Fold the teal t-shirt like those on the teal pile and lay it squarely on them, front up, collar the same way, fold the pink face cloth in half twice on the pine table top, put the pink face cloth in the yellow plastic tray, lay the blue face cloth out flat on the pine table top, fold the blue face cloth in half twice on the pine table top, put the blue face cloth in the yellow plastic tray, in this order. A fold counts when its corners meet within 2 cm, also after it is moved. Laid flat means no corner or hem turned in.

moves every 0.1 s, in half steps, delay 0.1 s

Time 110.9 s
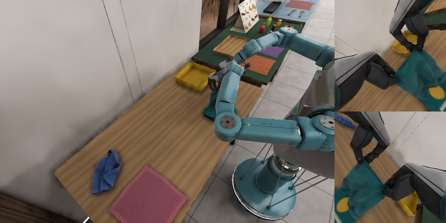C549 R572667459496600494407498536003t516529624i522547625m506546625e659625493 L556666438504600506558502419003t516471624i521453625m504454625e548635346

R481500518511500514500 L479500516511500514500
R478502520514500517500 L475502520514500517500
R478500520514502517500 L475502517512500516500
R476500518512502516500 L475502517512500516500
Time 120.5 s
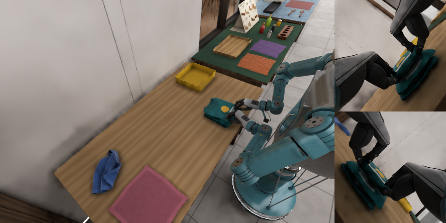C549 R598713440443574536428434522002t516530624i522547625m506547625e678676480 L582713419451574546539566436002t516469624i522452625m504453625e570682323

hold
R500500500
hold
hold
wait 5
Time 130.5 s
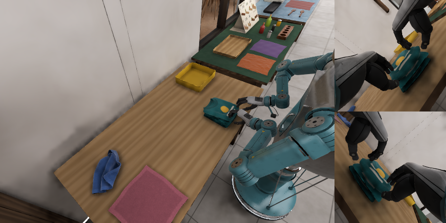C549 R605709437458587525417451528032t515523625i521570625m504570625e679673483 L586709413465587535547548426032t515476624i521430625m504430625e568679321

R510472523483494472500e508448537 L479472486477506477500e464456493
R510478525485496474500 L479478486478504479500e468456492
R507480528487496477500 L475482487481504482500e473458491
R503484530490496480500 L470484488483504485500e474458490
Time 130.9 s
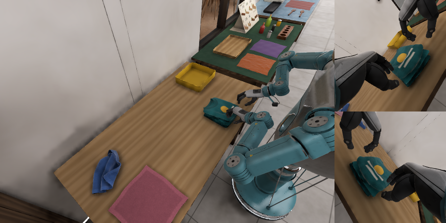C549 R607704442475596513408472529032t515523625i521570625m504570625e680663491 L582704410481596521551528418032t515476624i521430625m504430625e560670320

R500486536491496482500 L465486491485504487500
R495486542491498482500 L459488494485502487500
R493488546492498483500 L454488496486502488500
R490490549493498485500 L449490497487502490500
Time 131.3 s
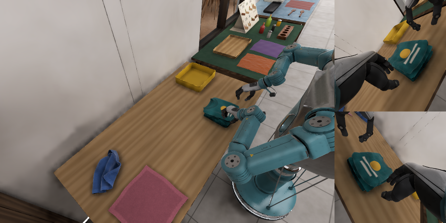C549 R607700450488599506405487528032t515523625i521570625m504570625e684653496 L574701407491599510551513415032t515476624i521430625m504430625e555661318

R489492554495500486500 L446492499488502491500
R491492547496500488500 L453494498489500493500
R494496525 L474496500
R498498507 L492498499
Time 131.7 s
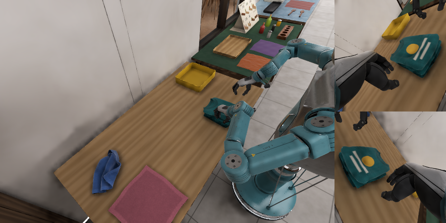C549 R606699460497600503404497528032t515523625i521570625m504570625e687646499 L564699407497600502550504414032t515476624i521430625m504430625e553654315

hold
hold
B500501500
B501506500
B503514500
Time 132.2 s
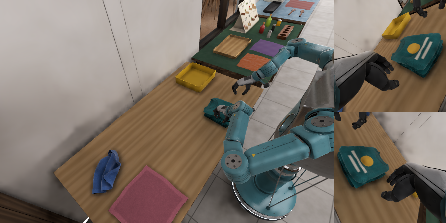C549 R605699460497600503404497528032t515523625i521570625m504570625e687646499 L564699407497600502551504414032t515476624i521430625m504430625e552654315

B504523500
B505532500
R499500498 B506539500
B507545500
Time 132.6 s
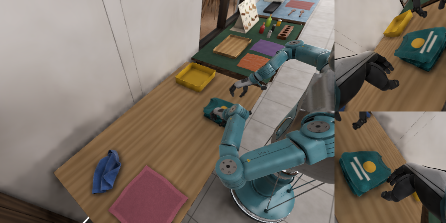C549 R599699454497600502404496528032t515523625i521570625m504570625e680646492 L557699400497600502551503414032t515476624i521430625m504430625e545654309

B508551500
B509557500
B510561501
B511564501
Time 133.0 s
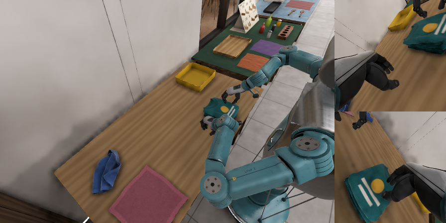C549 R582699438497600503404496528032t515523625i521570625m504570625e664646477 L541699385497600502551504414032t515476624i521430625m504430625e529654293

B511566500
B511567500
B511567500
B511566500
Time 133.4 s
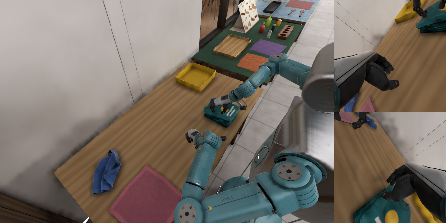C549 R560699418497600503404497527032t515523625i521570625m504570625e642646456 L518699364497600502551504414032t515476624i521430625m504430625e507654273

B510564500
B510561500
B509557500
B509552500
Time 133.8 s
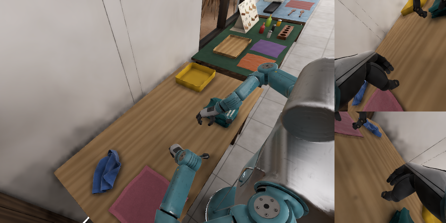C549 R538699398497600503404497527032t515523625i521570625m504570625e620646437 L497699344497600502551504414032t515476624i521430625m504430625e486654253

B508546500
B506540500
B505533501
B504525501
